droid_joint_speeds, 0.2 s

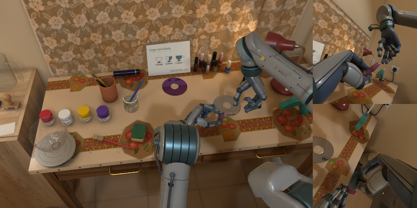R joints 144 9 42 63 89 150 -115, 499 -85 944, -21 44 -87, -24 -89 -39, 29, tips 15 26 122, 24 69 122, 6 69 123, -9 32 78, -18 32 70. L joints 150 -7 0 120 -89 103 54, 505 -16 877, -6 -97 -23, -85 17 -50, 12, tips 16 -32 122, 24 -58 122, 7 -59 122, -8 -29 64, -17 -31 56. Torso joints 544. Camera -84 227 1654, 65 -1 -76, -4 -100 -2

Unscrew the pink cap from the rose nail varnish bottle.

[0.09, -0.34, -0.08, -0.05, -0.27, -0.08, 0.00, 0.69, 0.000, 0.000, 0.000, 0.000, 0.000, 0.000, 0.000, 0.000, 0.000, 0.000, 0.000, 0.000, 0.000, 0.000, 0.000, 0.16, -0.08, 0.23, 0.31, 0.81, -0.34, 0.34, 1.00, 0.000, 0.000, 0.000, 0.000, 0.000, 0.000, 0.000, 0.000, 0.000, 0.000, 0.000, 0.000, 0.000, 0.000, 0.000, 0.000]
